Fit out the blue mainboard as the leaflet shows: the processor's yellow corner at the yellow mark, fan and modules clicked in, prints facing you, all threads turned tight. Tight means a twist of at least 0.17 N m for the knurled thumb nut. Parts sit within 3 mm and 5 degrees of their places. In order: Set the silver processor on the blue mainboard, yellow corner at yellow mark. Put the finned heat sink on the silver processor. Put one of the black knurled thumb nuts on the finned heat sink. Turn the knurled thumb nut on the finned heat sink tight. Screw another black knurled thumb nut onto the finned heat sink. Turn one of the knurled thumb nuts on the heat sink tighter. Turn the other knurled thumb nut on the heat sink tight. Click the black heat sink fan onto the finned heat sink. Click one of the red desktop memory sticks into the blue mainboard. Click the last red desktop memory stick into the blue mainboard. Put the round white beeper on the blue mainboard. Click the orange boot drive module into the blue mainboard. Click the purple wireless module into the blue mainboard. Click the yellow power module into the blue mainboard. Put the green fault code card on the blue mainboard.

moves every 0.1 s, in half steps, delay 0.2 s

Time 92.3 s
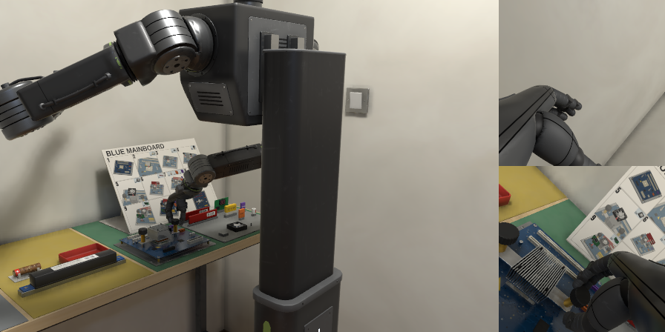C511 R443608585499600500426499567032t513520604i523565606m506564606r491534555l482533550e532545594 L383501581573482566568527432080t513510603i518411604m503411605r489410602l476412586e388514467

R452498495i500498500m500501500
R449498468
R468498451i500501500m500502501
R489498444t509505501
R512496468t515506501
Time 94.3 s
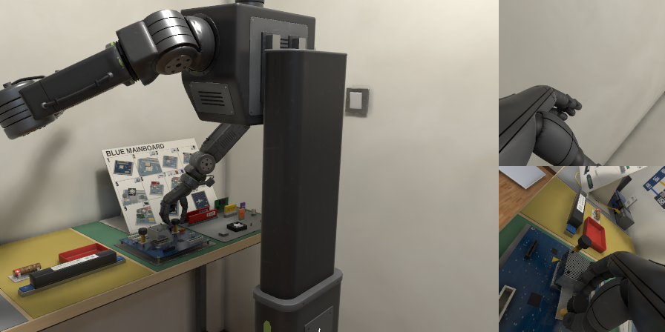C511 R440609585499600500414499448028t513519604i520559605m505559605r491534555l482533550e506511618 L384501582574483565567527431080t513510603i518411604m503411605r489410602l476412586e388514467

hold
hold
hold
R502500495
hold
R504498494
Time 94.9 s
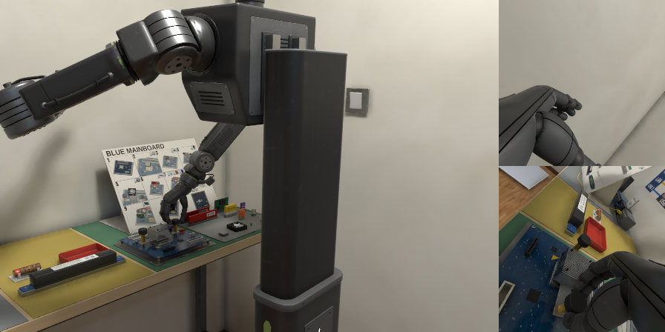C511 R440608585500600500415500448028t513519604i520559605m505559605r491534555l482533550e505510618 L384501582574483565567527431080t513510603i518411604m503411605r489410602l476412586e388514467

hold
hold
hold
hold
R504498498499498503500t500503500i500498500m500497500
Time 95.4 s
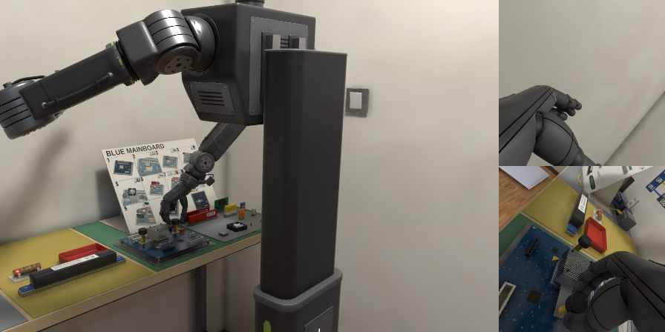C511 R440608585500600500415500448028t513519604i520559605m505559605r491534555l482533550e506511618 L384501582574483565567527431080t513510603i518411604m503411605r489410602l476412586e388514467

Rt500505500i500496500m500494500
hold
R501498497500500500500t500505500i500496500m500494500
Rt500499500i500496500m500500499
Ri500496500
R504500498t500503499i501500500m500497499
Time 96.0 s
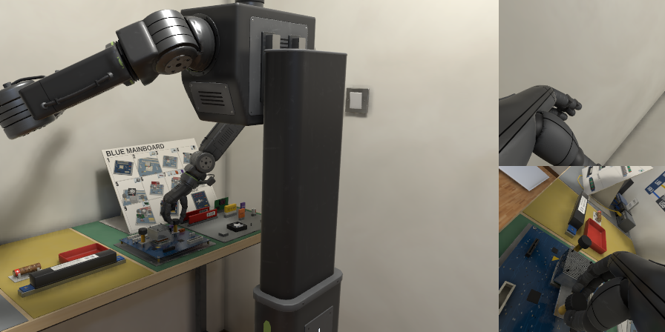C511 R440608585499600500415499447021t513522605i520555605m505555606r491534555l482533550e504509619 L384501582574483565567527431080t513510603i518411604m503411605r489410602l476412586e388514467

Rt501518495i499494498m500490497r500500499l500500499
Rt502529490i498489496m499485495r500500498l501500498
Rt502528489i498488496m499485494
R503498492500502500500t502528489i498487495m499485493r500500498l501500498
R502498490498514501500t503529487i498486495m500484492r500500498l501500498
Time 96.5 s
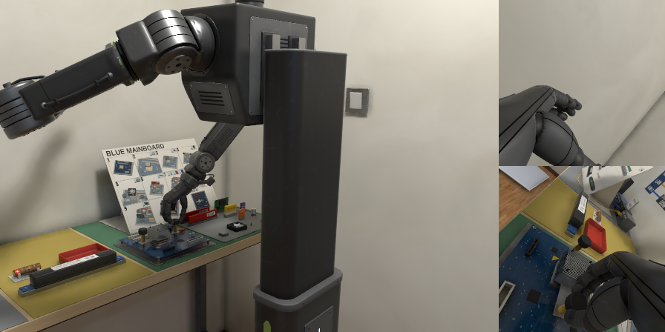C511 R440609585499600500415499447018t513524604i520553605m505554606r491534554l482533549e504509619 L384501582574483565567527431080t513510603i518411604m503411605r489410602l476412586e388514467

R501498493498530501500t504532485i498485494m500482491r500500498
R503498497500540500500t506536482m500482491r500500498l500500498
R504498498502546499500t507535483i498488495r500500498l500500498
R503498497502560499500t507533485r500500498
R501500497500578500500t508531486i497489496m498482492r500500498l500500498
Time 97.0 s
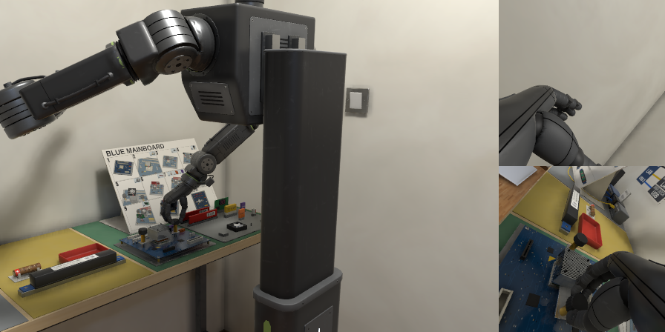C511 R440608585500600499408499461017t510524604i521551604m506554605r492534551l482533546e519522616 L385501583574483565567527431080t513510603i518411604m503411605r489410602l476412586e388514467

R502498499501592502500t509529487i498490496m497483492r500501498
R501498502501600502500t511528489i498492497m497484493l500501499
R501498502501604502500t512527489i498493497r500501498l500501499e526578415
R501498502501604502500t512526490
R503498501503604501500r500501499l500501499
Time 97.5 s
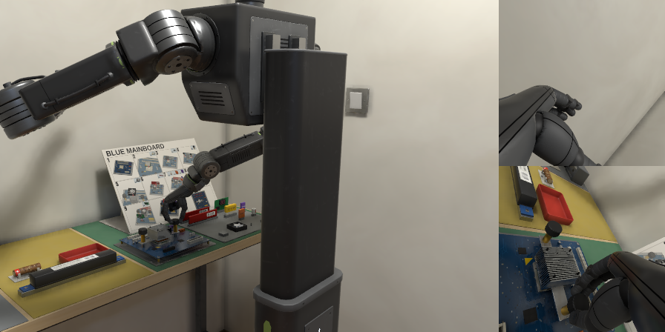C511 R440608584500600499402500518017t508524604i520551604m505556606r492535548l482534544e531540601 L384501582574483565567527431080t513510603i518411604m503411605r489410602l476412586e388514467

R503498501503602501500t510527489i498490497m499482492e477556416
R504498500502580499500t509528488i498489496
R504498500500548500500m500481491
Ri498488495
hold
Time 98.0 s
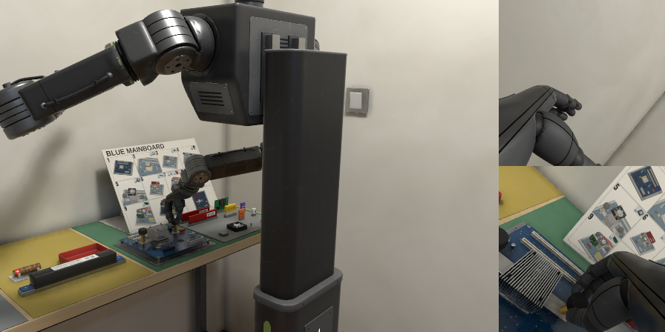C511 R439608585499600499434500575016t512525604i520552605m503555606r492536547l482535543e528550586 L384501582574483565567527431080t513510603i518411604m503411605r489410602l476412586e388514467

hold
hold
R506498498502488499500
R506498498500474500500t506521492i498491497m498485494
R504498498500474500500t502507498i499497499m499495498
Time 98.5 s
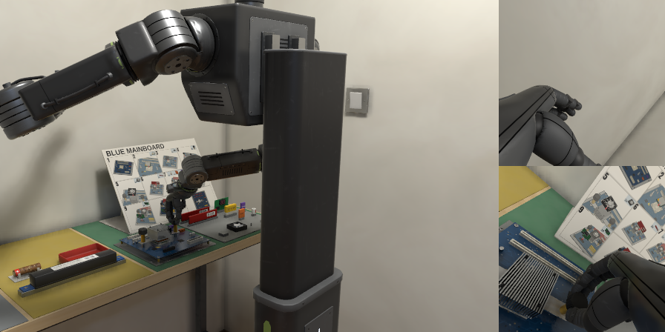C511 R440608585499600499438500578017t512525604i520552605m507556606r492536547l482535543e528550586 L384501582574483565567527431080t513510603i518411604m503411605r489410602l476412586e388514467

R504498498500482500500t499499500i500501500m500501500
R504498498501490502500t499499500i500501500m501501500
R504500498501488502500
R504500498500462500500t499499500i499500500m501500500
R504500498500428500500t499496500i500503500m500504500
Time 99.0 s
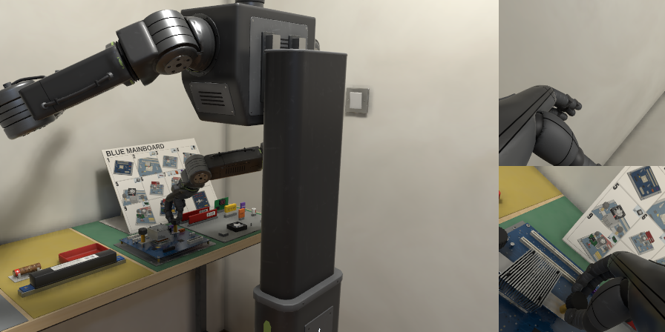C511 R440608585499600500427499569021t513523604i520555605m506558606r492536547l482535543e530548589 L384501582574483565567527431080t513510603i518411604m503411605r489410602l476412586e388514467

R504498498500404500500t499494500i500506500m499504499r500500501l500499503e505440583
R504498498498392501500t500496500i500506500r500498505
R504498500498388501500i500502500m499499499r500499504l501498505
R503496503498394501500t501500500l500500503
R502494506499426503500r500500502l500500503
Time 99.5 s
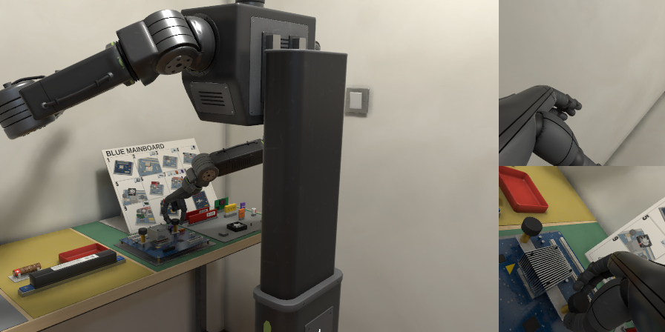C511 R440609584500600500402500518031t512518604i520561605m506562605r492534550l481534545e530537604 L385501582574483565567527431080t513510603i518411604m503411605r489410602l476412586e388514467

hold
Rr500500502
Rr500500502
Rl501500501
Rr500500502
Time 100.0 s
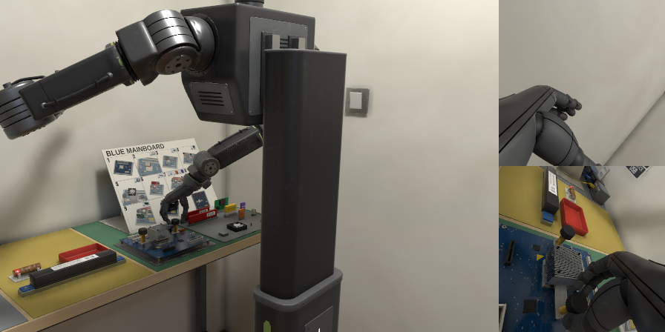C511 R440608585499600500402499478029t513518604i520560605m506560605r492534553l481534549e525528612 L384501582574483565567527431080t513510603i518411604m503411605r489410602l476412586e388514467

hold
Rl500499501
R501500502
hold
hold
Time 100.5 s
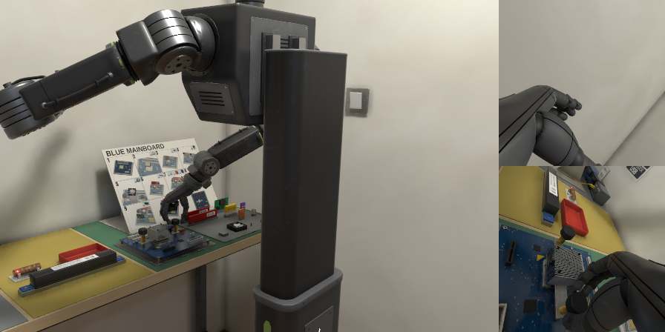C511 R440608585499600500402499478029t513518604i520560605m506560605r492534555l482533550e525528612 L384501582574483565567527431080t513510603i518411604m503411605r489410602l476412586e388514467

hold
Rt500503500i500498500m500498500
Rt500508500i500492500m500492500
Rt500504500i500499500m500499500
Rt501515496i499493498m499493498r500500498l500500498
Rt503527489i498488496m499487494l501500498
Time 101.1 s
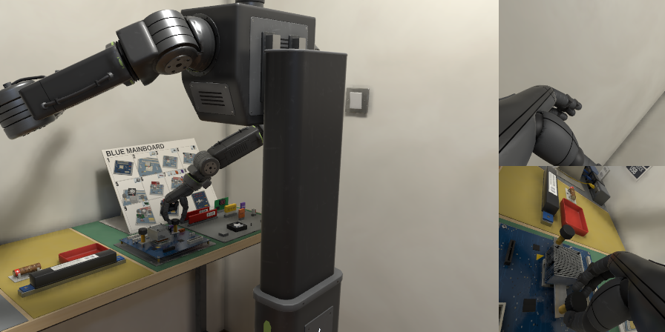C511 R440608585499600500402499478022t513522605i520556605m506557605r492534555l482533550e525528612 L384501582574483565567527431080t513510603i518411604m503411605r489410602l476412586e388514467

Rt504535483i497483494m499482492r500500497
R501498497500502500500l501501498
R499498498500520500500t503531486r500500498l501500498
R499498498500542500500t503532484i498484494r500500498
R499498498500558500500t504534483i499483494m499482492r500500498l500500498
R500498500500564500500r500500498l500500498e529552451
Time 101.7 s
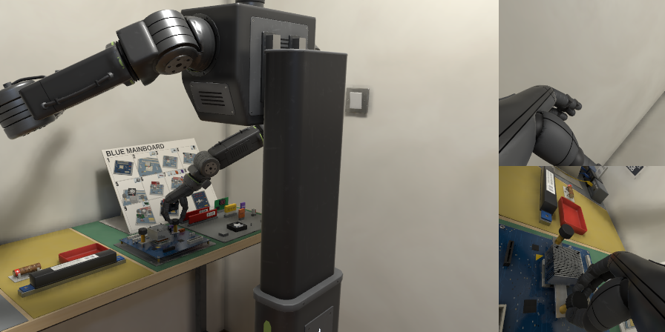C511 R440609585499600499401499487017t512525604i519554604m505555605r492534552l483533547e527531610 L384501582574483565567527431080t513510603i518411604m503411605r489410602l476412586e388514467

R501498502500566500500t507534482i498485494r500500498
R501498502501568502500t509534483i497487495r500500498l500500498
R501498502501568502500t511533484i496488496r500501498
R502498504502568499500t513531485i497489496m499482492l500501499
R502498504502566499500
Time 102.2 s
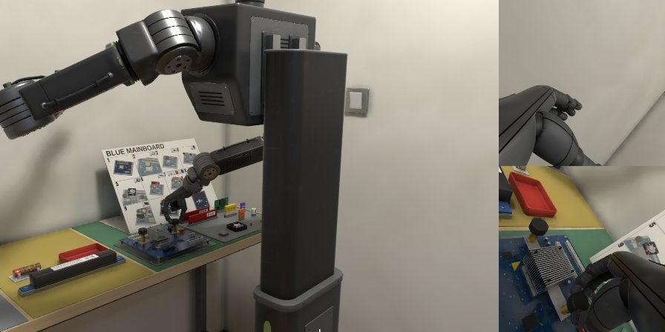C511 R440609585499600499406499534015t505526603i521551604m505556605r492534549l482533544e532542598 L384501582574483565567527431080t513510603i518411604m503411605r489410602l476412586e388514467

R502498504502562499500t515529487i497490496m500484493r499501499l500501499e484532453
R502498504500546500500t515528488
Rt515527488i496491496l500501499
Rt516527488m498485493r500501499
Rt516526488
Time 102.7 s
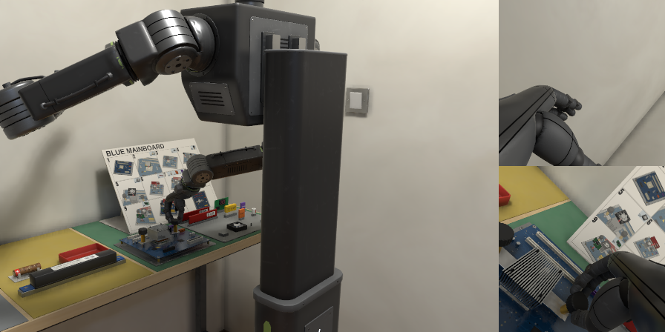C511 R440609585499600499425500566016t506525603i521551604m506556605r491536547l482534543e530548590 L384501582574483565567527431080t513510603i518411604m503411605r489410602l476412586e388514467

Rt516527488
R503498501502500499500t515528487i497489496
Rt515530485i497487495m501485493
R503498501t514531485m501484493
hold
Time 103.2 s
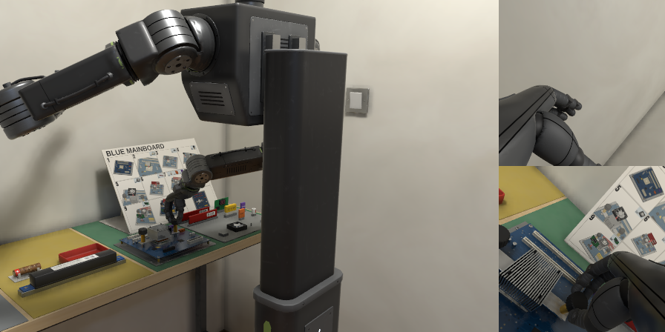C511 R440609585499600500426500567017t509525604i520553605m504555605r492536547l482535543e530548589 L384501582574483565567527431080t513510603i518411604m503411605r489410602l476412586e388514467

R503498501500492500500
R503498501500480500500t514531485
R503498501500474500500t508517495i498493498m499491497
R502498499500478500500t499500500i500499500m500499500
R502498499500486500500t499499500i500501500m500501500
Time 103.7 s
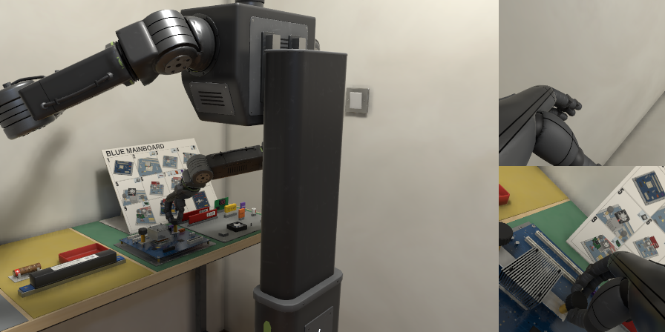C511 R440609585499600500421499561017t511525604i521553605m506555605r492536547l482535543e531547591 L384501582574483565567527431080t513510603i518411604m503411605r489410602l476412586e388514467

R502498499500492500500t499499500i500501500m500502500
Rt500499500i500502500m500503500
Rt500499500i500502500m500503500
Rt501494499i499506500m500505500r500499503l500499503
R502500499t502495500i499506500m500502500
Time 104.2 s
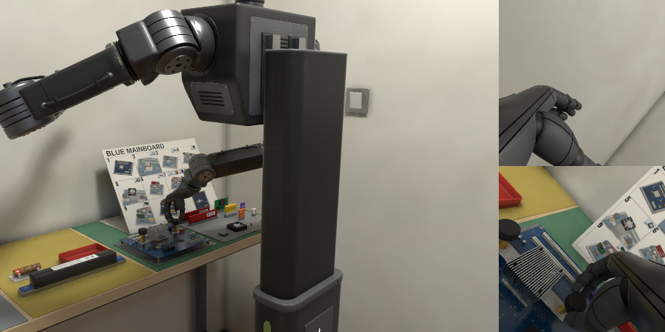C511 R440608585499600500417499556024t510521605i521556605m506558605r492536547l482535543e531546593 L384501582574483565567527431080t513510603i518411604m503411605r489410602l476412586e388514467

Rt502497500i499503500r500498506l500498505
Rr500500503l500499503
R501496497i500500501r500500503l500500503
R501484497500498500500i500501500m500501500r500500502l501500501
R501472497500494500500l501500501
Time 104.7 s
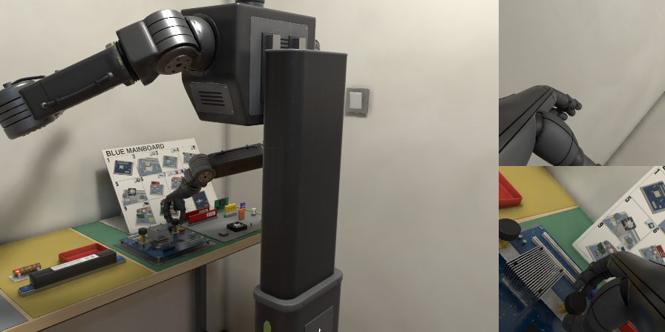C511 R440608585499600500417499555031t512517604i520560605m506560605r492535552l481533548e531546593 L384501582574483565567527431080t513510603i518411604m503411605r489410602l476412586e388514467

R494470492500484500500l500500501
R486474482500474500500r500500501l500500501
R476480469500466500500l500500501
R467484460500460500500
R461488456500456500500r500499501
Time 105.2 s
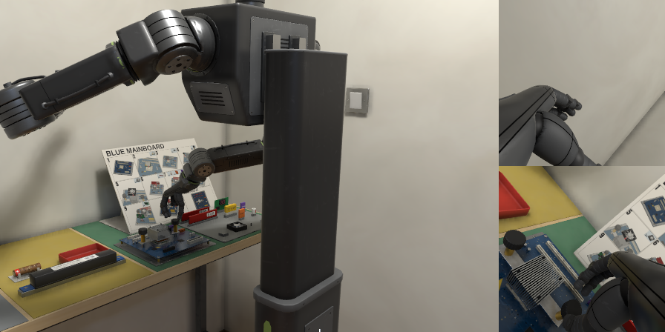C511 R438603583499600500410499544032t512517604i520561605m506561605r492535554l482533549e530544595 L384501582574483565567527431080t513510603i518411604m503411605r489410602l476412586e388514467

R458492453501456502500
R457496451498456501500e449486513
R458496448498456501500e445486513
R459500450500456500500e441484510
R460502452500456500500
